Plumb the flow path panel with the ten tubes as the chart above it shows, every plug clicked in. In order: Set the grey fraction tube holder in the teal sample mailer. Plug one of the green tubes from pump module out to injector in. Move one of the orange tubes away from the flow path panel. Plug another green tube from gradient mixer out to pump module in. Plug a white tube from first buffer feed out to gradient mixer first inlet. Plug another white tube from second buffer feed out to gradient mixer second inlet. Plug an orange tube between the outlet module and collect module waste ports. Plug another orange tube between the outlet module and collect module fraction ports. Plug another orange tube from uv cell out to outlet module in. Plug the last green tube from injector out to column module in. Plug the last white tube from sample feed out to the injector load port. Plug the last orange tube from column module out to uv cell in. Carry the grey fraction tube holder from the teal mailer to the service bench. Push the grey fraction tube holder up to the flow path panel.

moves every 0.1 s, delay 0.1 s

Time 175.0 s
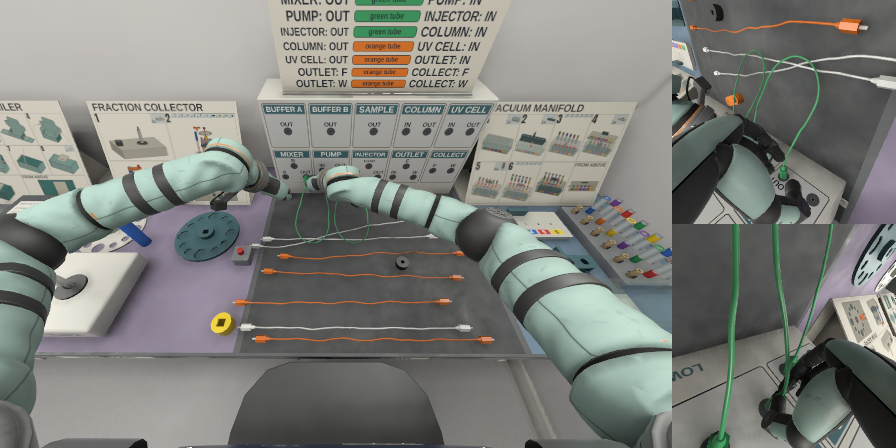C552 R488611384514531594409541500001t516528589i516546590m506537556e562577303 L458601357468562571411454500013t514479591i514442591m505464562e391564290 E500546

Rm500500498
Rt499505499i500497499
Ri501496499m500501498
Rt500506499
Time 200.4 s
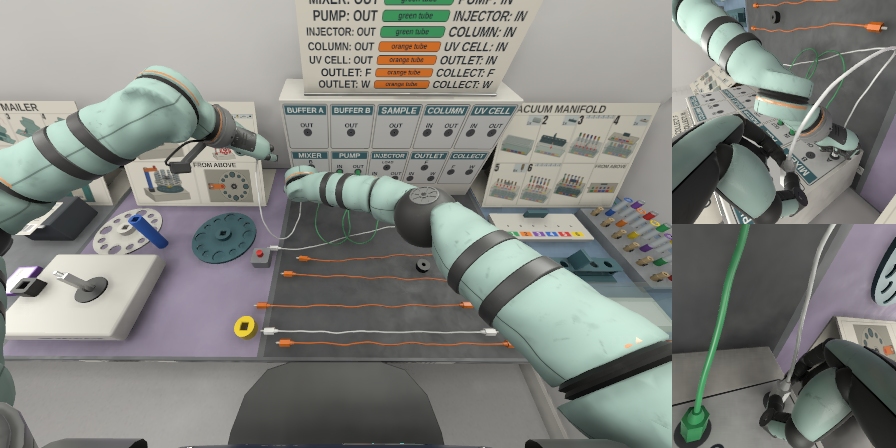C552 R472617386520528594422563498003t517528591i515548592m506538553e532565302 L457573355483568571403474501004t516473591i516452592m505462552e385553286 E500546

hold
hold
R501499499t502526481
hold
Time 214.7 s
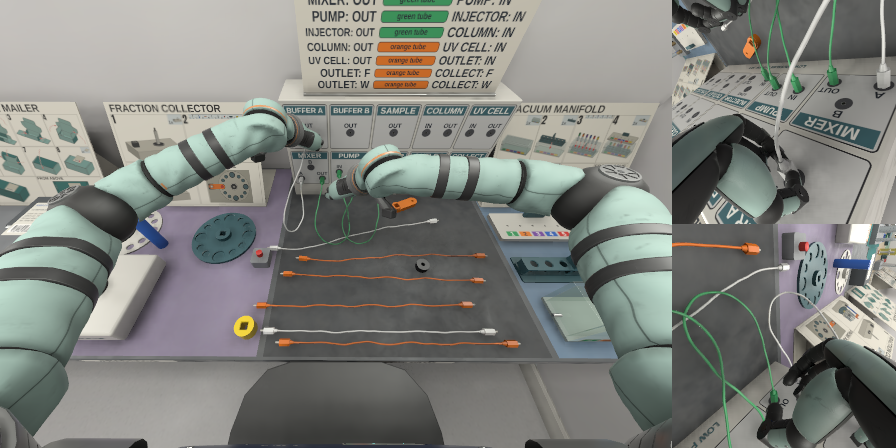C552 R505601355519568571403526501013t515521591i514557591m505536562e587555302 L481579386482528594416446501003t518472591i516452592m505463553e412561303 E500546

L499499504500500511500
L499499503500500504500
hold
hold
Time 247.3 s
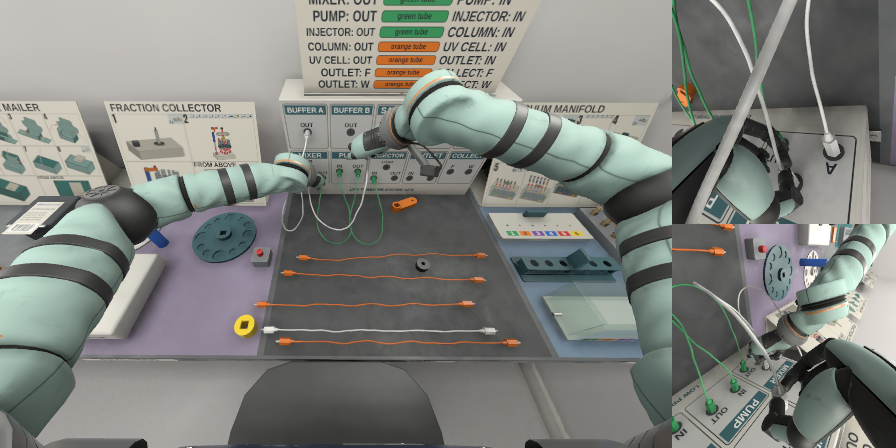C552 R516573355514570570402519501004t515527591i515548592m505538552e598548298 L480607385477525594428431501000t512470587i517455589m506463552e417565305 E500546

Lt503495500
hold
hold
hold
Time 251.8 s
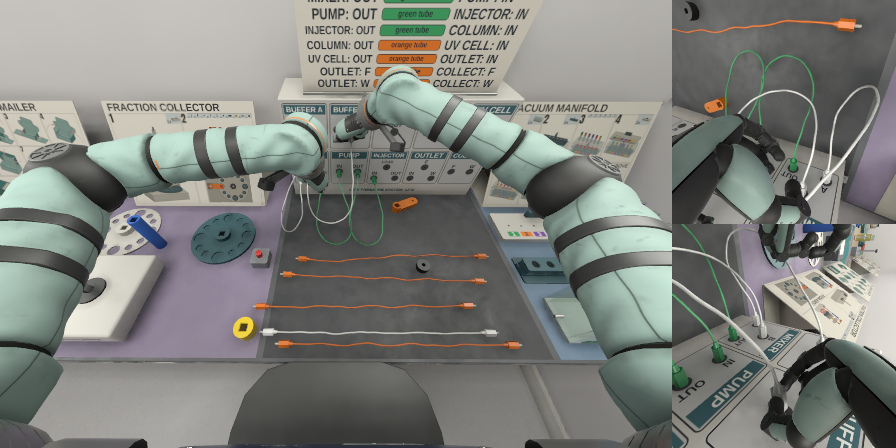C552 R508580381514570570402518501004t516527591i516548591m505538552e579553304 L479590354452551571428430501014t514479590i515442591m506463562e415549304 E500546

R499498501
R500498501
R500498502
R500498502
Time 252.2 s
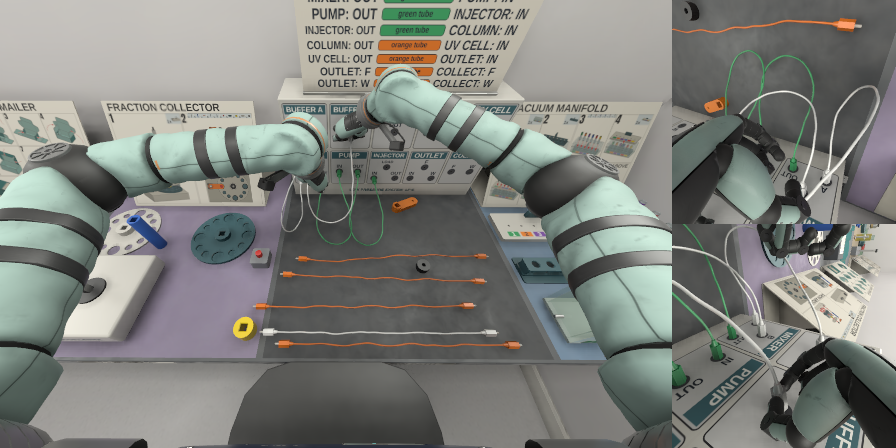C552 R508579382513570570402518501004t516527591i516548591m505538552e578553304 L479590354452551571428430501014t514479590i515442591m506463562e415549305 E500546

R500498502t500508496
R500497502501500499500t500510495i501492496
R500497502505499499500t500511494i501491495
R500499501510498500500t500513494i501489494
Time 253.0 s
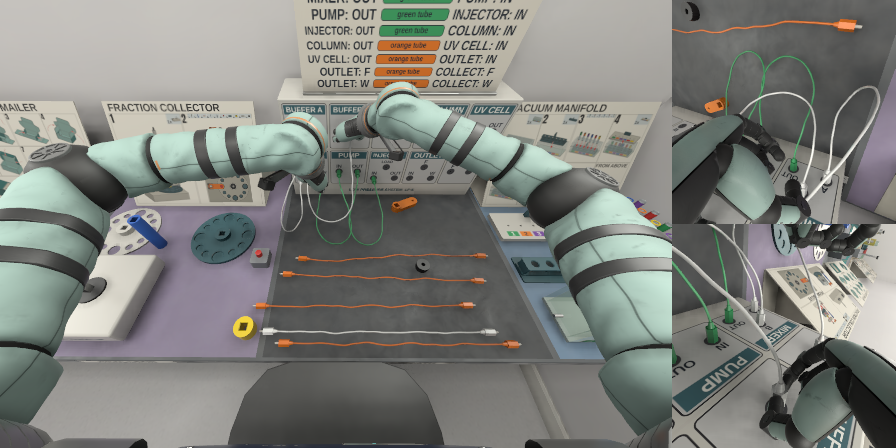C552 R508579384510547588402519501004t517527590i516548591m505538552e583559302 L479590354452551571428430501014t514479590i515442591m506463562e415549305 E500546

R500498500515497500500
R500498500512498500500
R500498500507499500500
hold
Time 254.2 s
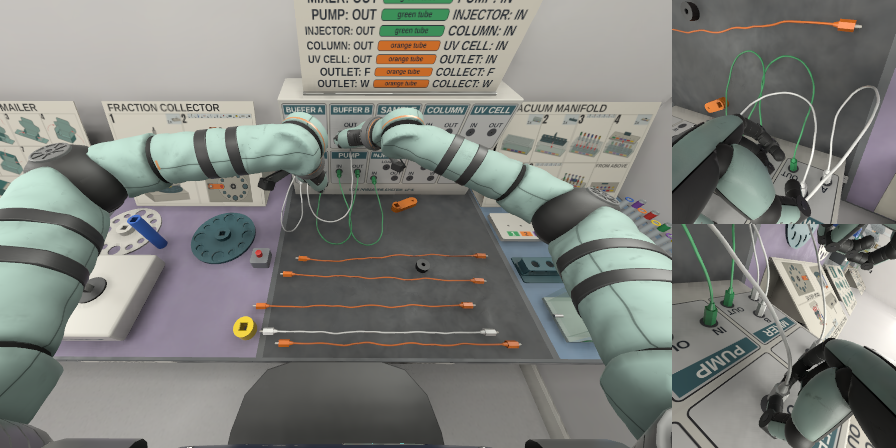C552 R508578384504534594402518498003t517528590i516548591m505537553e586564301 L479590354452551571428430501014t514479590i515442591m506463562e415549305 E500546

R501499506500500499500
R501499507500500492500
R500500507500500485500
R500500506500500482500
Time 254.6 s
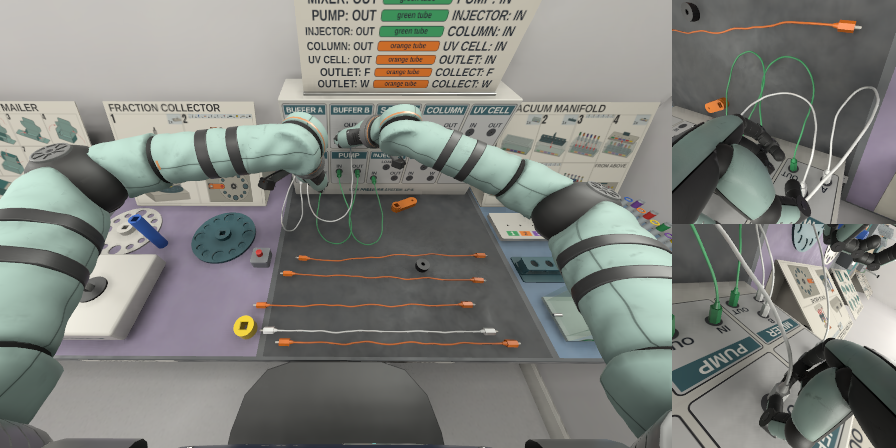C552 R508578385509533594405532497003t517528590i516549591m505537553e584560303 L479590355452550571428430501014t514479590i515442591m506463562e415549306 E500546

R500500507500500481500
R500500507500501481500
R501500507500501483500
R501500507500500489500
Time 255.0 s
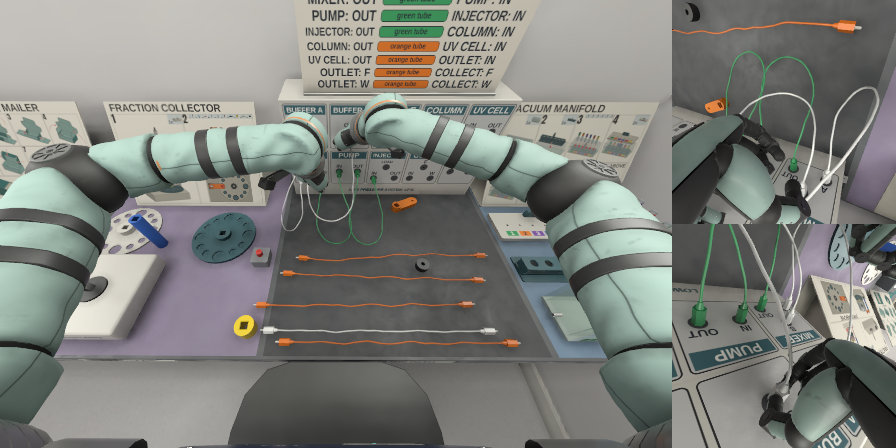C552 R508579385517530594417555498003t517528590i516549591m505537553e579554306 L479590355452551571428430501014t514479590i515442591m506463562e416549306 E500546

hold
hold
R502499507500500508500
R502498507500500515500
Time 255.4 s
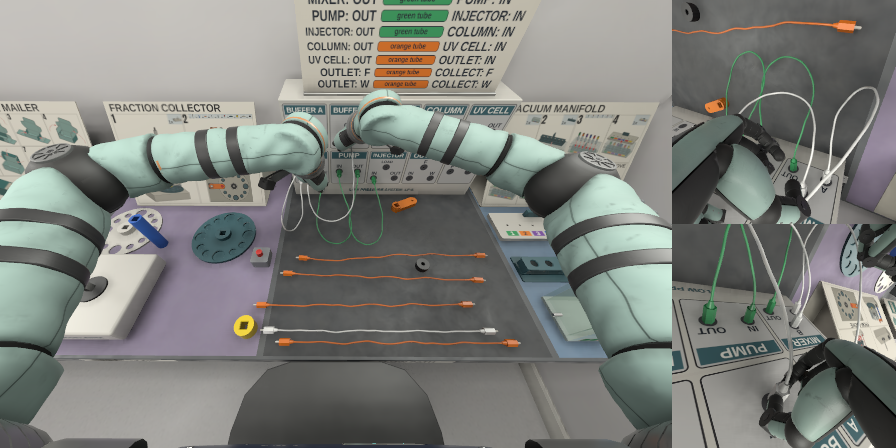C552 R508579385516531594415553497003t517528590i516549591m505537553e579554305 L479590355452551571428430501014t514479590i515442591m506463562e416549306 E500546

R502499507501500518500
R502499507501500519500
R502499506500500518500
R502499504500500516500
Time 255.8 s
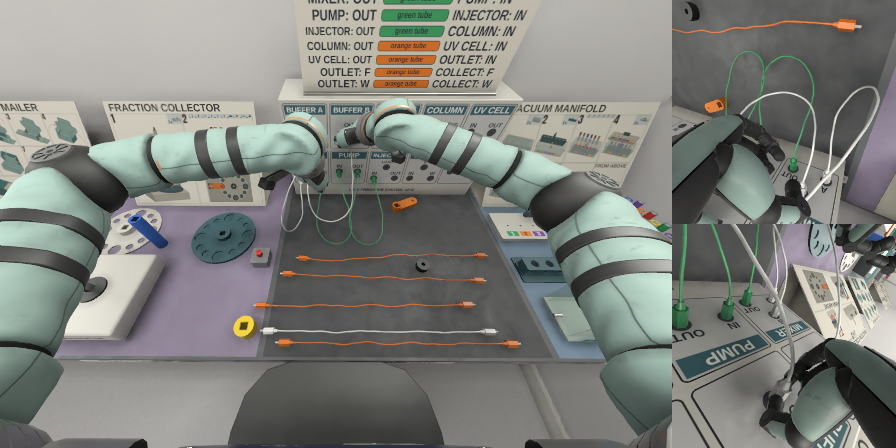C552 R508578386507534594404528497003t517528591i516549592m505537553e584560302 L479590355452551571428430501014t514479590i515442591m506463562e415549305 E500546

R501499503500500503500
R501500503500500489500
R500500503501501483500
R500500503501501482500
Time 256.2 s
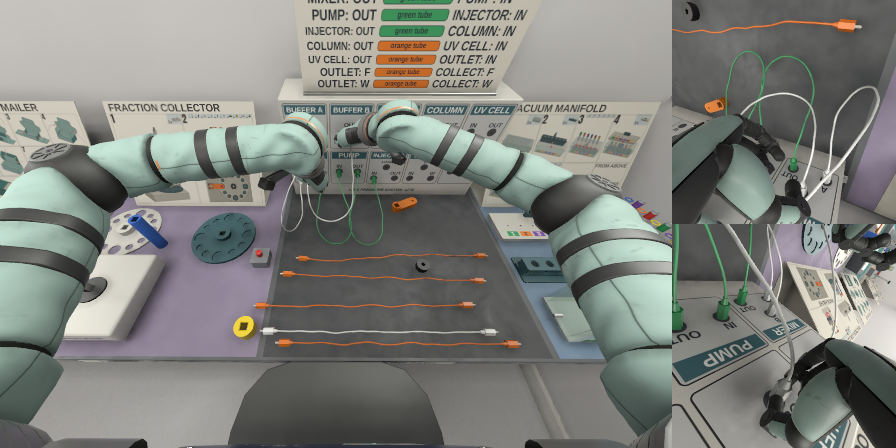C552 R508578386510533594407536498003t517528591i515549592m505537553e582558303 L479590355452551571428430501014t514479590i515442591m506463562e415549305 E500546

R500500503500500481500
R501500503499500482500
R501499503499500489500
hold
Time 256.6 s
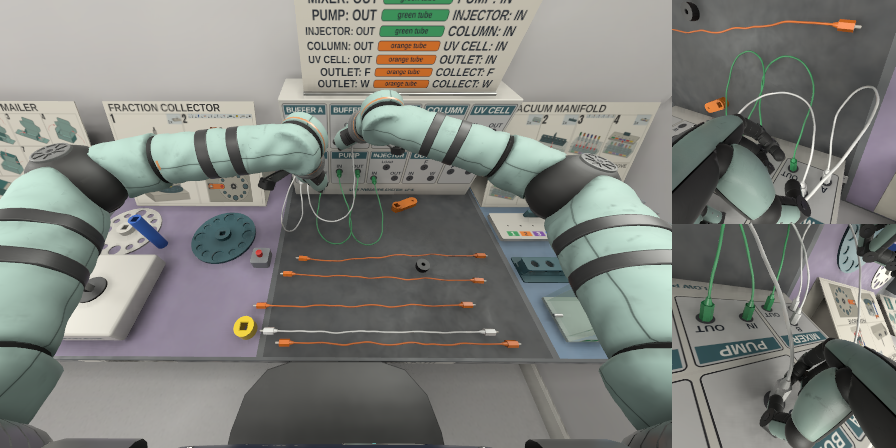C552 R508578386517530594418557497003t517528591i515549592m505537553e578552305 L479590355452551571428430501014t514479590i515442591m506463562e416549305 E500546

hold
hold
hold
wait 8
R500499500
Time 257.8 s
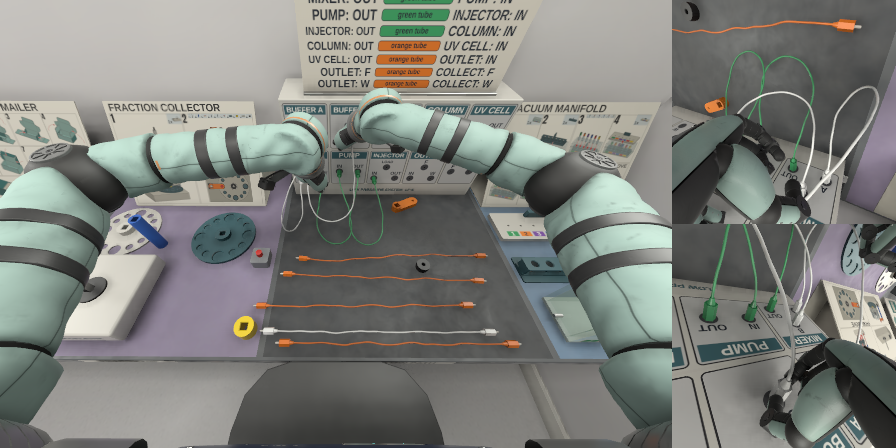C552 R508578386517530594418557497003t517528591i515549592m505537553e578552305 L479590355452551571428430501014t514479590i515442591m506463562e416549305 E500546

hold
hold
hold
R500498499
hold
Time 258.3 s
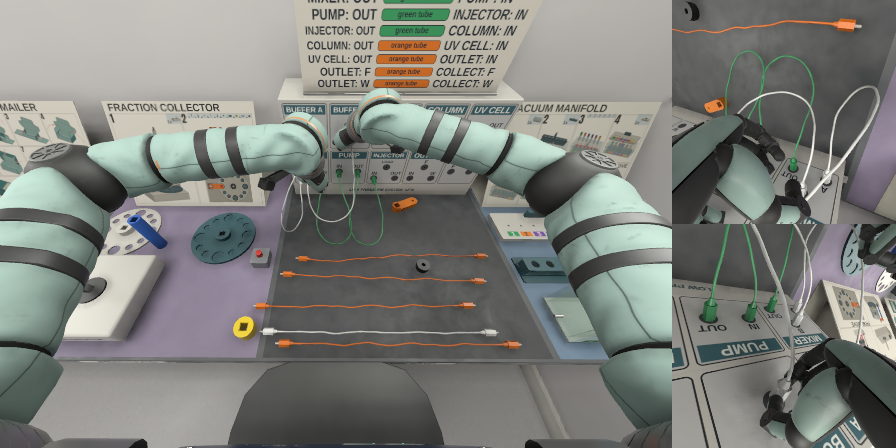C552 R508578385518530594418557497003t517528591i515548592m505537553e578552305 L479590354452551571428430501014t514479590i515442591m506463562e415549305 E500546

Rt502525481i506477480
hold
R500498498
hold
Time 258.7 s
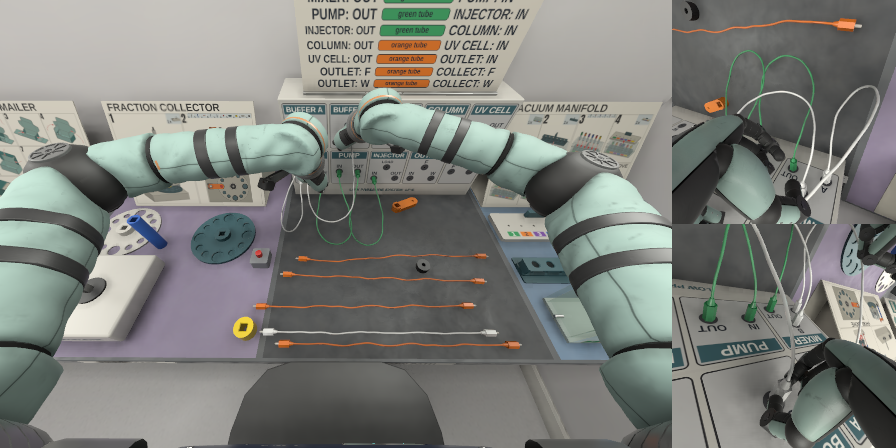C552 R508578385518530594418557497003t517528591i515548592m505537553e578552304 L479590354452551571428430501014t514479590i515442591m506463562e415549304 E500546

hold
R500498499
Rt501521486i505480485
Rt500509495i502491495
Rt500499500i500501500
hold
Rt500498500i499502500
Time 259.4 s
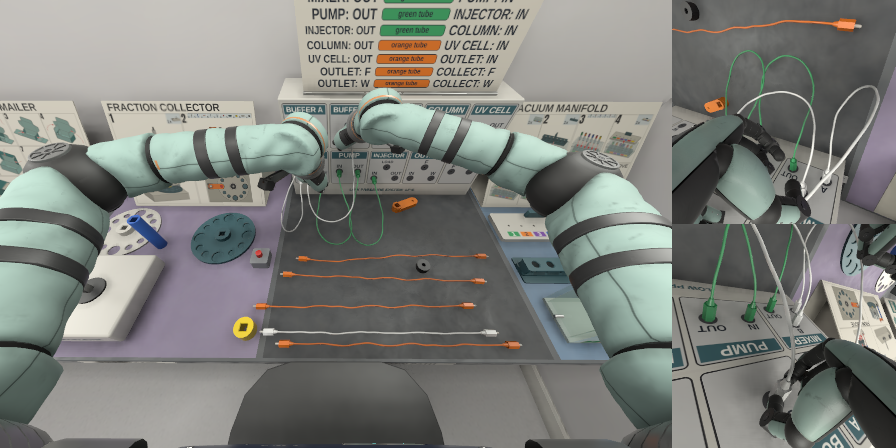C552 R508578385518530594418557497004t517527591i515549592m505537553e578552304 L479590354452551571428430501014t514479590i515442591m506463562e415549305 E500546

Rt500497500i500502500
R500499499t499495500i499505500m500500501
Rt498496500i499506500m500499505
Rt498499500i500504500m500500505
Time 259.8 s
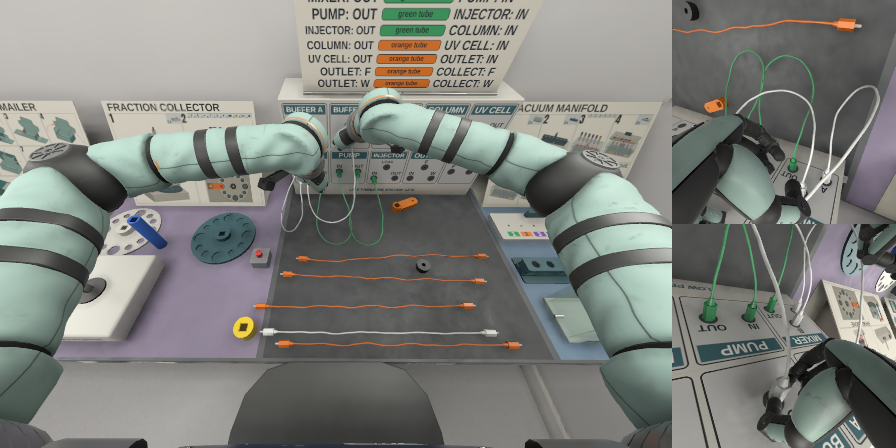C552 R508578385518530594418557497011t516523591i514554592m505537555e578552304 L479590354452551571428430501014t514479590i515442591m506463562e415549304 E500546

Rm500500505
Rt499501500m500500505
Ri500499499
hold
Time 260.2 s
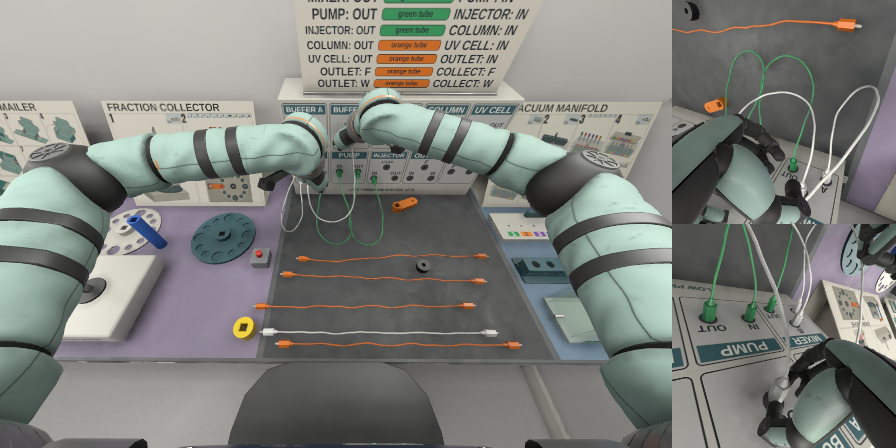C552 R508578385518530594418557497011t515523591i515556592m505537561e578552304 L479590354452551571428430501014t514479590i515442591m506463562e415549305 E500546

R501499500500500501500m500500501
R501499501501500503500
R501499499501501507500
R501499494500501511500
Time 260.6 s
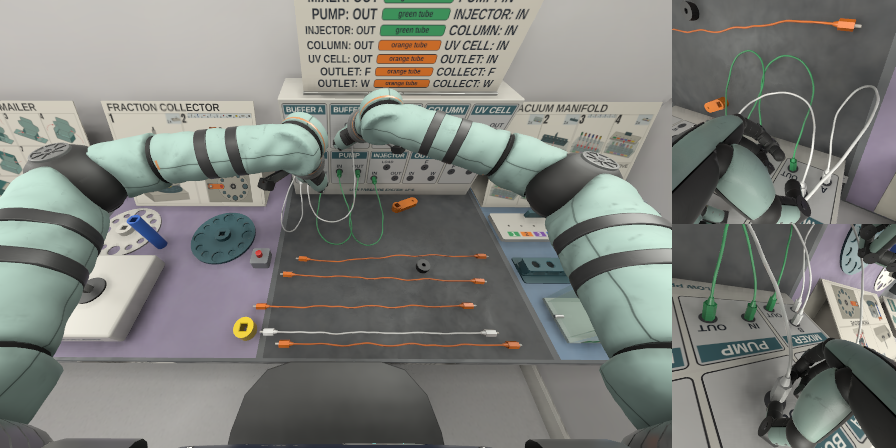C552 R508579385517530594415552498010t515523591i515555591m505537562e579554304 L479590354452551571428430501014t514479590i515442591m506463562e415549304 E500546

R501499491500501514500
R501499489501501517500
R501499489501501517500
R501499490501501515500
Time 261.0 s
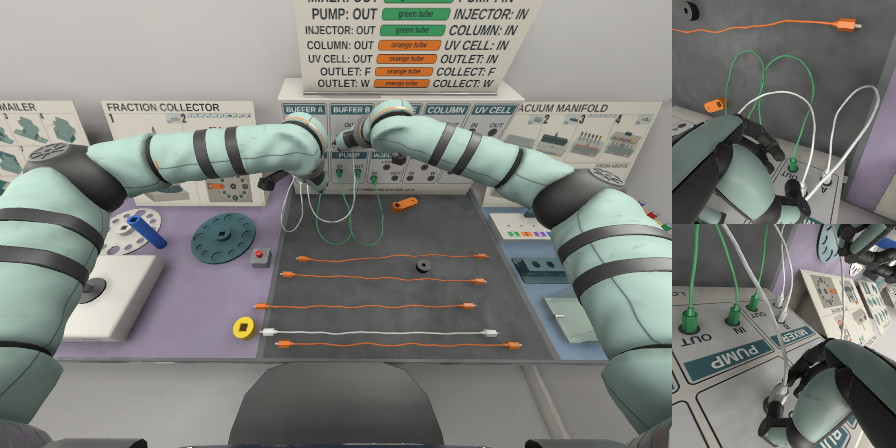C552 R508579381511533594405531500010t515523591i515555591m505537562e585560301 L479590354452551571428430501014t514479590i515442591m506463562e415549305 E500546

R500499493501501511500
R500499495500500507500
R500499497500500503500
hold
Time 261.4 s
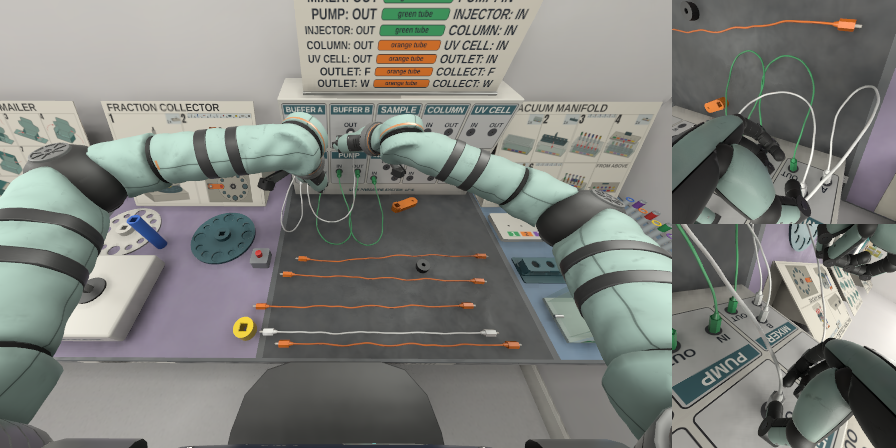C552 R508579379507534594402519501010t515523591i515555591m505537562e588565299 L479590354452551571428430501014t514479590i515442591m506463562e415549305 E500546

hold
R500499498t500502499i500498500
R500500498t500505499i501495500
Rt500504500
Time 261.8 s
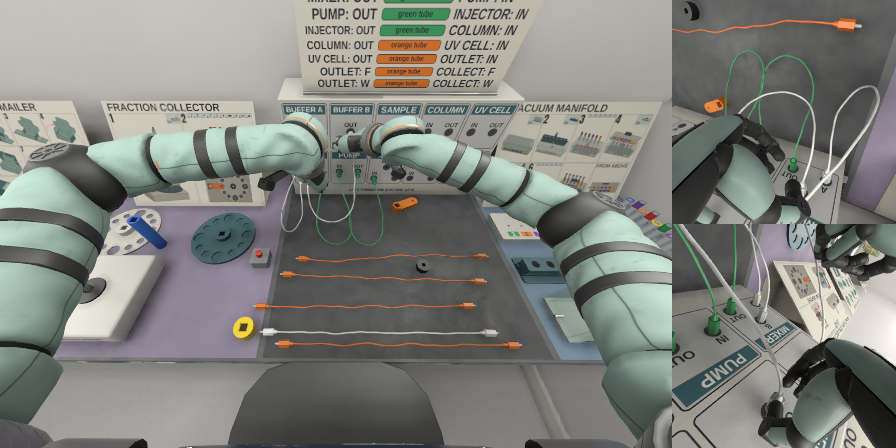C552 R509579379507534594402519501007t515525590i515553591m505537562e588565299 L479590354452551571428430501014t514479590i515442591m506463562e415549305 E500546

Rt500503500i500496500
R500498499t500502500
R500498500
R500498501t499500500
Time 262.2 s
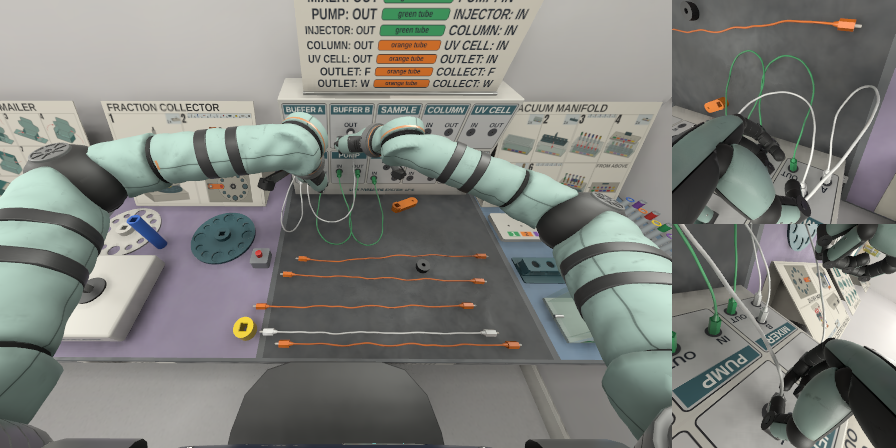C552 R509580380508534594402519501002t515529590i515550592m505537562e588565299 L479590354452551571428430501014t514479590i515442591m506463562e415549305 E500546

R499498502t500502498i501495498m500500499
R499497501t500501500i500499500m500500501
R500496500t500503499i500497499m499500500
R500496500t501506498i501495498m500500498
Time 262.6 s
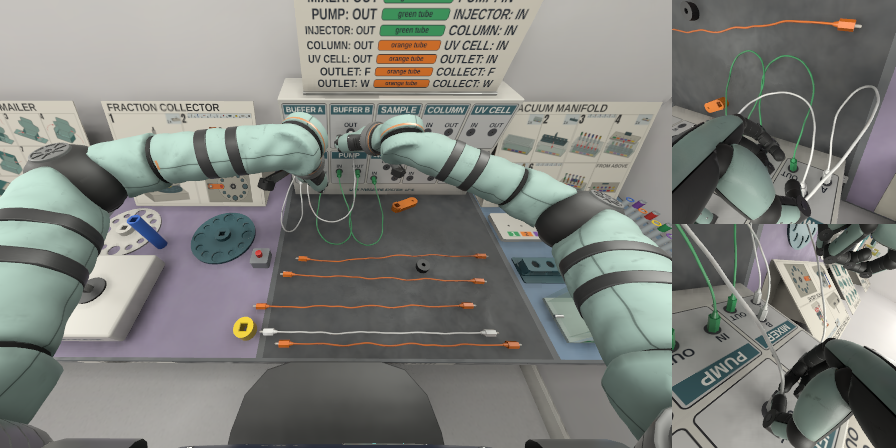C552 R508579380507534594402519501000t515530589i516548591m505536562e587564299 L479590354452551571428430501014t514479590i515442591m506463562e415549305 E500546

R500497501t500506497i501494497
R500499503t500506498m500500497
R500499504t500504498i501496498m500500497
R500499505t500503499i501497499
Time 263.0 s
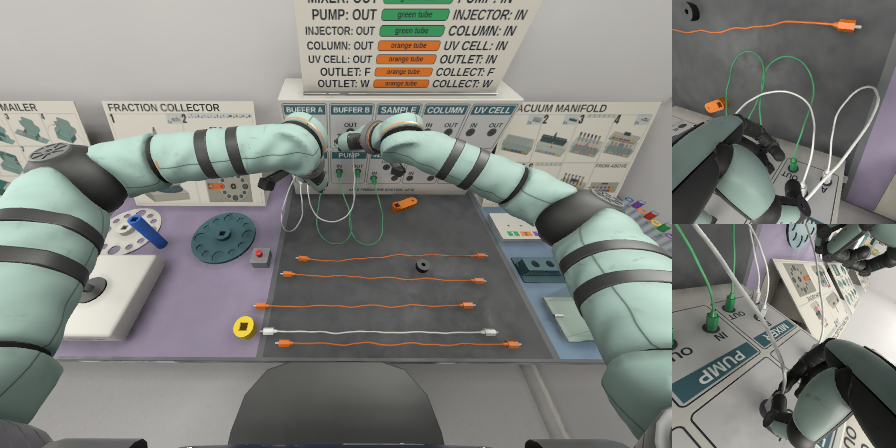C552 R508578381507534594402519501000t515530589i516547590m505537558e587564300 L479590354452551571428430501014t514479590i515442591m506463562e415549306 E500546

R501500506m500500497
hold
Rt500505499i500496499m500500497
Rt500506499i500495499
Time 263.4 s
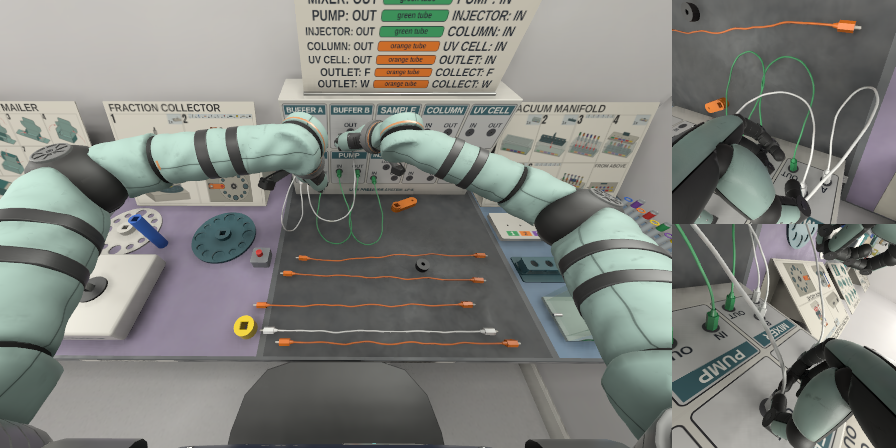C552 R508579382507534594402519501000t515530589i516547590m505537555e587564301 L479590355452551571428430501014t514479590i515442591m506463562e415549306 E500546

Rm500500498
Rt500507498i501494498m500501498
Rt500506498i501495498
hold
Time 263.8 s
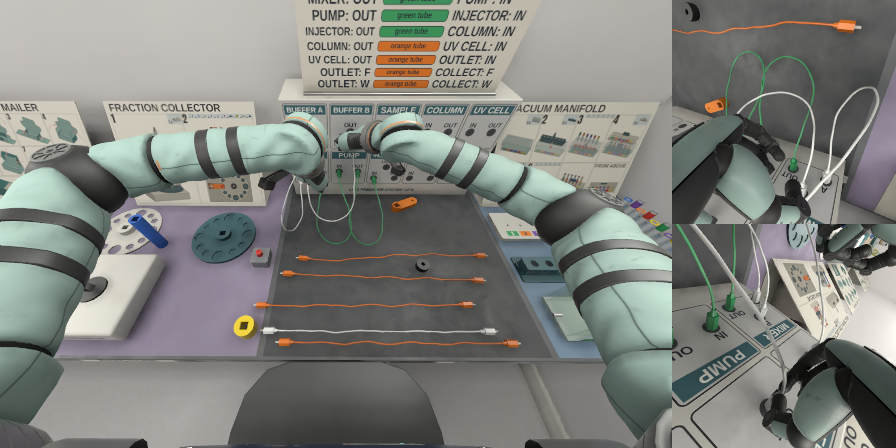C552 R508579382507534594402519501000t516530589i516547590m505538553e587564301 L479590355452551571428430501014t514479590i515442591m506463562e415549306 E500546

hold
R500500506
hold
R501500507t500508498i501493498
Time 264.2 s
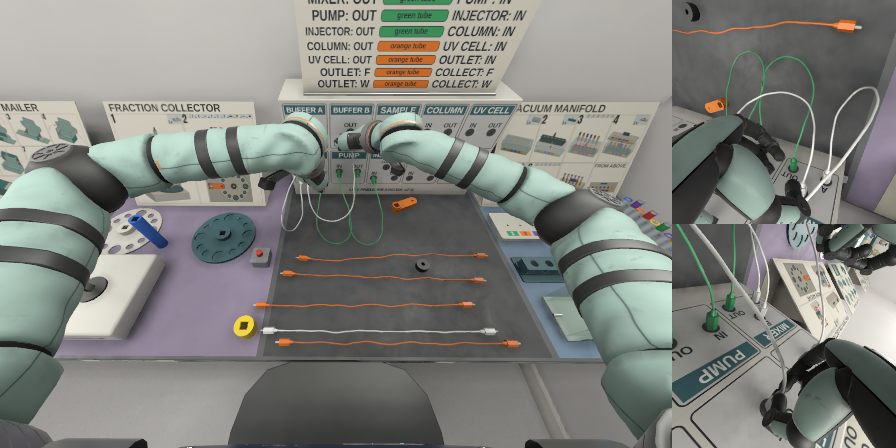C552 R508579382507534594402519501000t516530589i516547590m505538553e587564301 L479590355452551571428430501014t514479590i515442591m506463562e415549306 E500546

R501500509i501492497
Rt500509497
R501501510
R502502511
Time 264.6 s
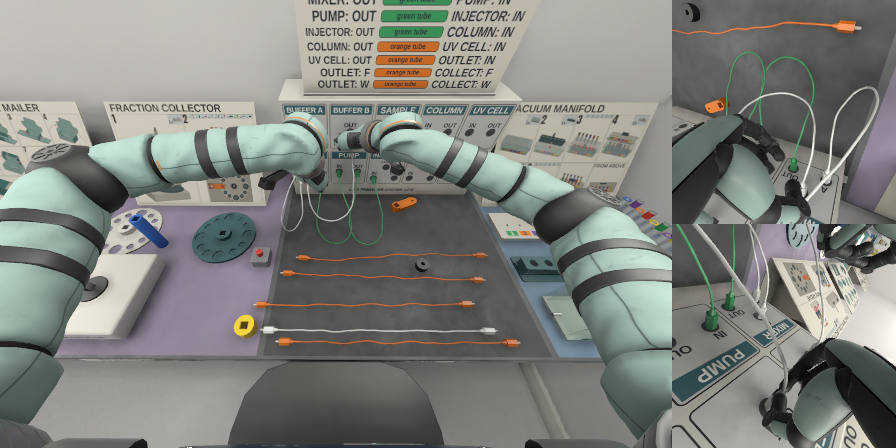C552 R508579383507534594402519501000t516530588i516548590m505538553e586564302 L479590355452550572428430501014t514479590i515442591m506463562e415549307 E500546

R502501512
R502502513t500510496i502490496
R502502514t500512496
Ri502489495
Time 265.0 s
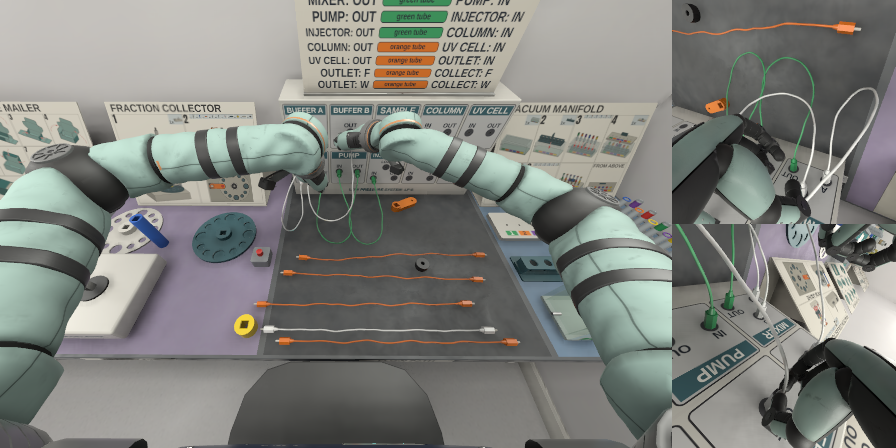C552 R508579384507533594402519501000t516530588i517547590m505538553e586564302 L479590355452550572428430501014t514479590i515442591m506463562e416549307 E500546

R502502511
hold
hold
hold
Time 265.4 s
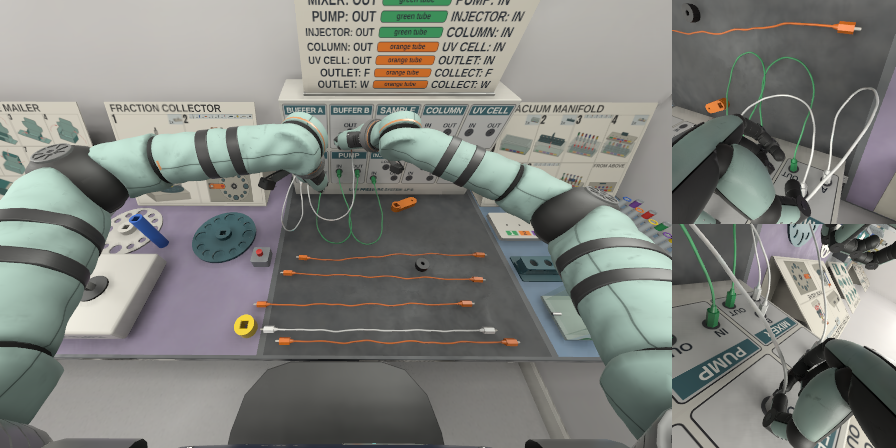C552 R508579384507533594402519501000t515530588i516548590m505538553e586564302 L479589355452550572428430501014t514479590i515442591m506463562e415549307 E500546

hold
hold
R501501507t501509497i502491497 L498501502500498499500
R501500504t500503499i500497499 L496501501501497499500
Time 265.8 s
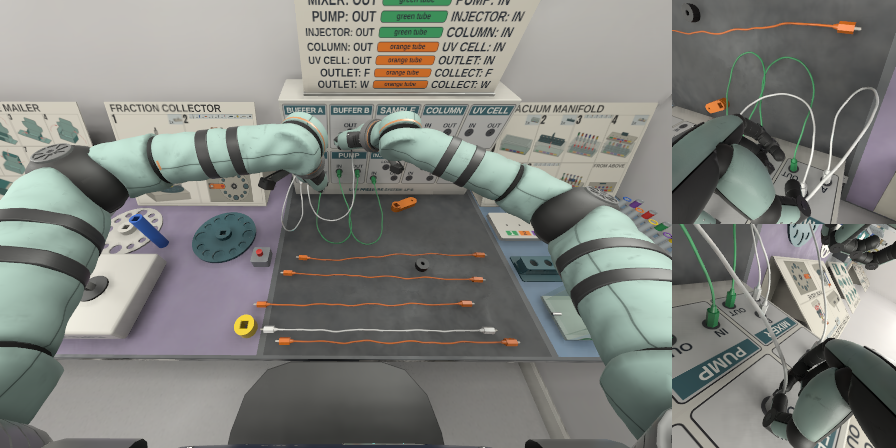C552 R508579384507533594402519501000t516530588i516547590m505538553e586564302 L479590355451551571428431500014t514479590i515442591m506463562e415549306 E500546

R500500502t500499500i499500500 L492500499502495499500
R500499499t499498500i498502500 L489498496502492497500
R500497493t500498500i499503500 L485497493503490496500
R500495487t500497500i500504500 L483497492504488496500
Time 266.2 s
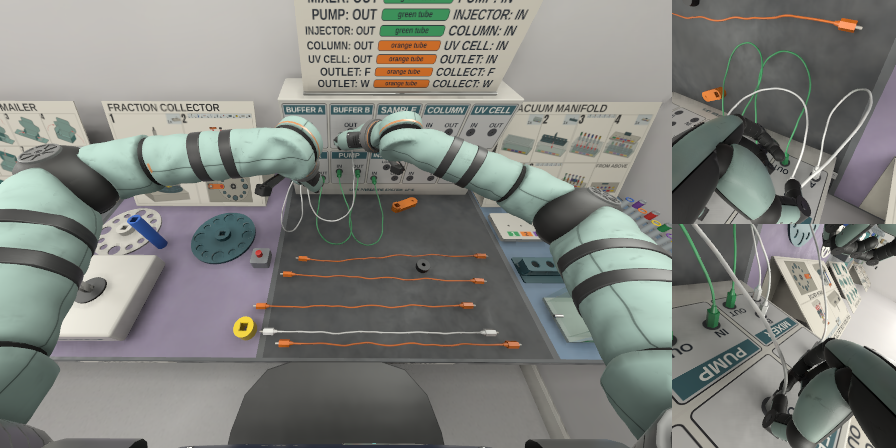C552 R508579380508534594402519501003t515528588i515549590m505538553e587564299 L473590352444550566426434487014t514479590i515442591m506463562e412548303 E500546

R499487477t499494501i499507501m500499504 L482497491505487496500
R499481469499501501500t499494502i499507502m500500505 L482496490505487496500
R500484469496506503500m500500505 L482497490504487496500
R503490474494512505500m500500505 L482498492504487496500
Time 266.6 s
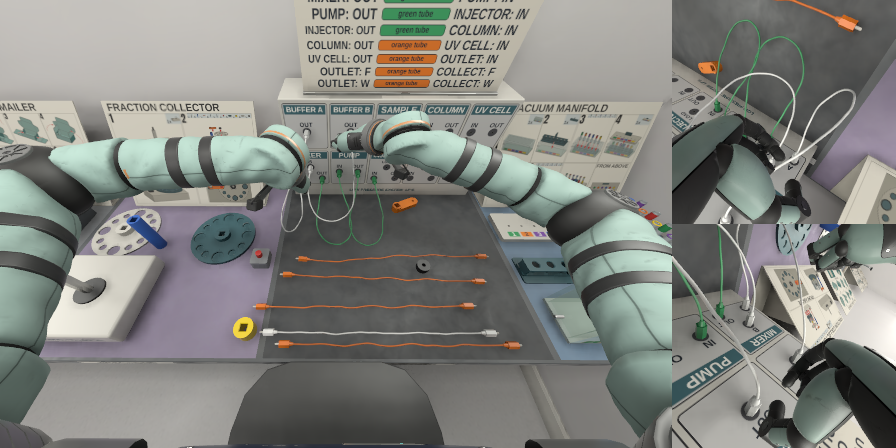C552 R508573370510536593402517504012t514522589i515556591m505537557e590563298 L466589349436550559426440470014t514479590i515442591m506463562e406547301 E500546

R504496480492515506500t500499501i500501500m500500504 L482498494504487496500
R505500485491515507500i500501500m500500504 L483498494503488496500
R505501487491515507500 L484498493503488497500
R505502487491515506500 L484498492504489497500
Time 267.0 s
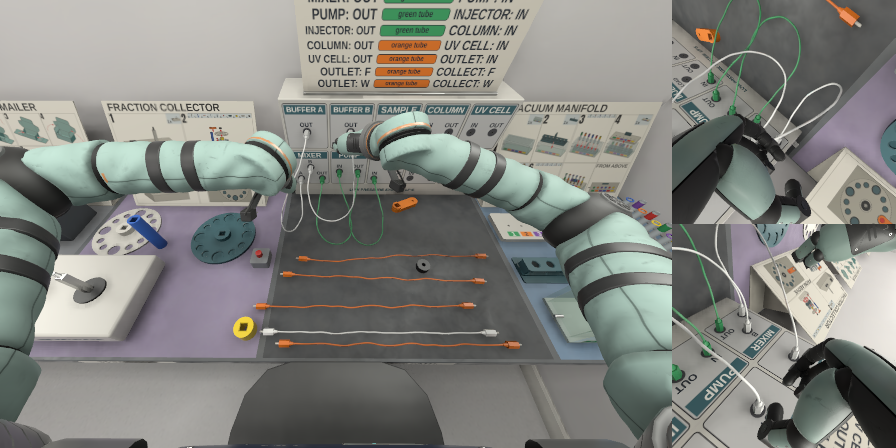C552 R511573363526550583404509525013t514522590i514557591m505537562e589565298 L458589346429551549430446453014t514479590i515442591m506463562e402546299 E500546

R506502487490514505500 L484498492504489497500
R506502487490514505500 L483498493503489496500
R506502488490515505500 L483497493503488496500
R506503488490515505500 L483498492504488496500
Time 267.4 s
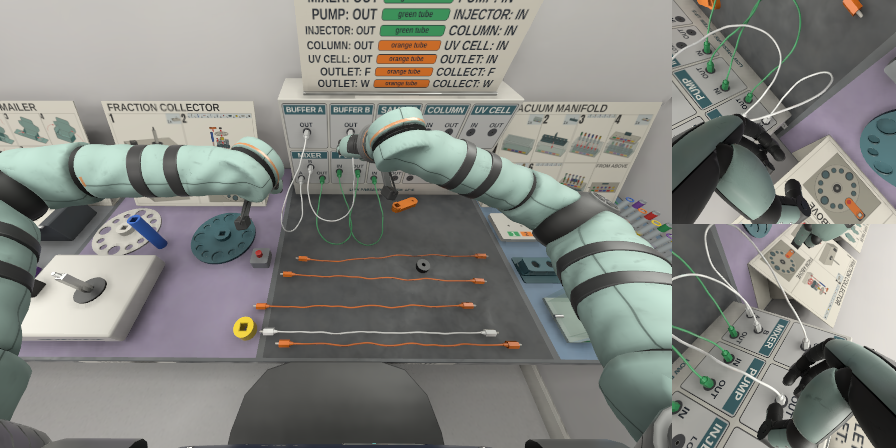C552 R514575357538564567411507544013t514522590i514558591m505537562e586565300 L450589343425553539436453439014t514479590i515442591m506463562e398544296 E500546

R506504487491515504500 L482498492504488497500
R507504486491516503500 L481498492504487497500
R507504486492516502500 L480498492504487496500
R507504485493516500500 L479498491504487496500
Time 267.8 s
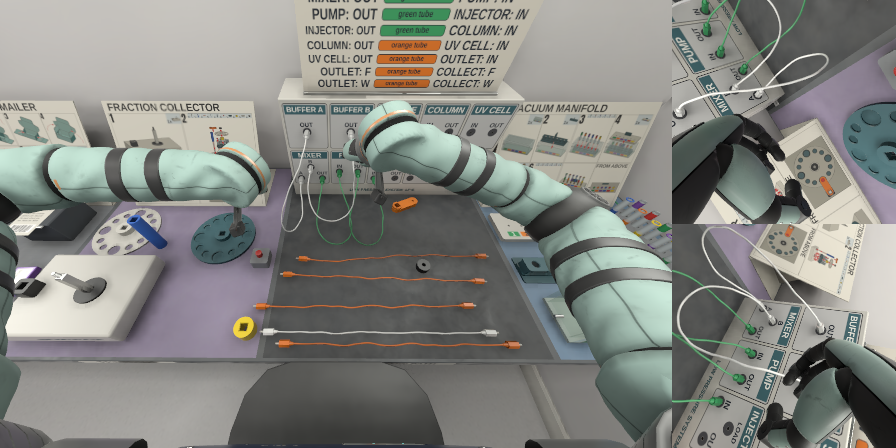C552 R518579350550574545425510565013t514522590i514558591m505537562e583564301 L440588339421556526448462423014t514479590i515442591m506463562e393542292 E500546

R508505485495517499500 L479498490504487496500
R508505485497517498500 L478498491505487496500
R508505484498517498500 L478499491505487496500
R508505483499517497500 L478499491504486496500
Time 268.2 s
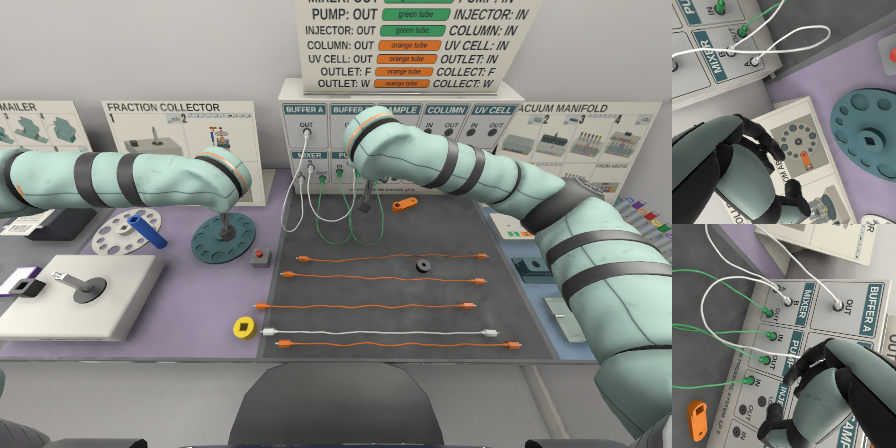C552 R521581344560574530442515580013t514522590i514558591m505537562e580560303 L431589335421559516460470413014t514479590i515442591m506463562e387541287 E500546

R508505483501517497500e494473505 L478498490504486496500
R508506483502517497500e494462505 L477498490504487496500
R509506483502517497500e492458503 L477499490504487496500
R510506483502518498500e489457501 L477499490504487496500
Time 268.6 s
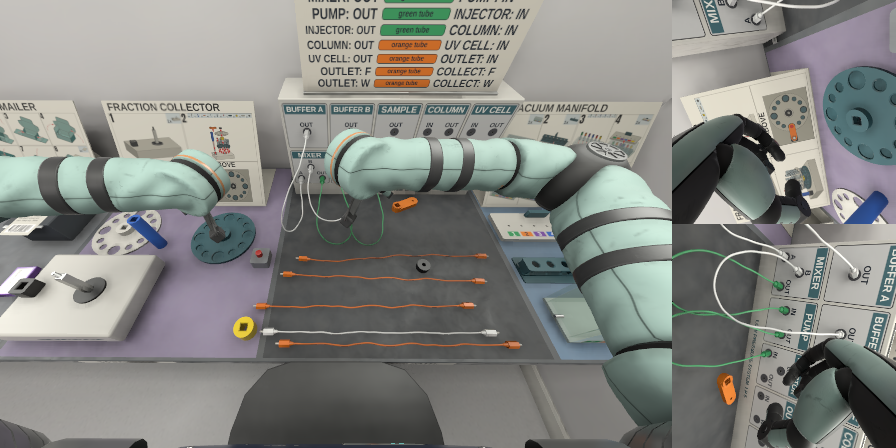C552 R526585336570570513468515593013t514522590i514558591m505537562e577545305 L420589331424565502480479404014t514479590i515442591m506463562e382539281 E500546

R510505483502518499500e484461500 L477498490504487496500
R510505483502517500500e484465498 L478499491504487496500
R509504485501515501500e487473497 L481499492504489496500
R508503487500514501500e491483498 L485498493503491497500
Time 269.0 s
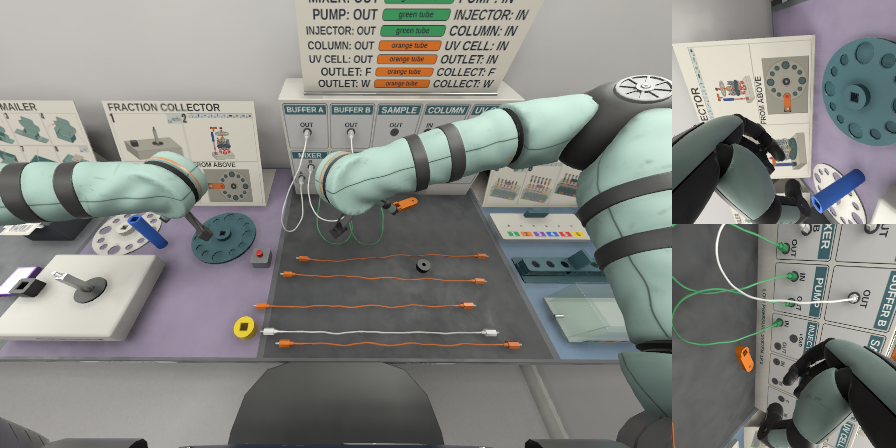C552 R530589329572569498492512599013t514522590i514558591m505537562e571529305 L410590327429570493496486401014t514479590i515442591m506463562e377537275 E500546

R507504489499510501500e495496500 L490499495502494499500
R504501493499506501500e499498500 L495498497501496500500
R502499497e500499500
Re499500500 L501498499
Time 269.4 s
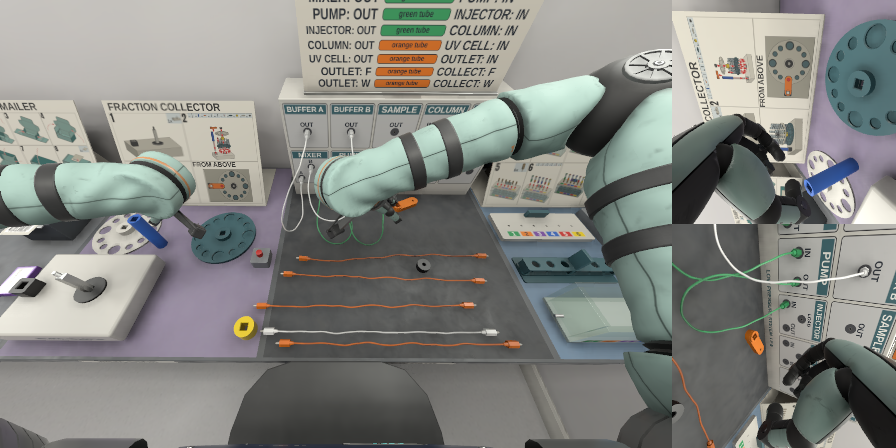C552 R531589326571570491499513599013t514522590i514558591m505537562e569526304 L408589326430570490501487401014t514479590i515442591m506463562e376536272 E500546

hold
hold
hold
hold
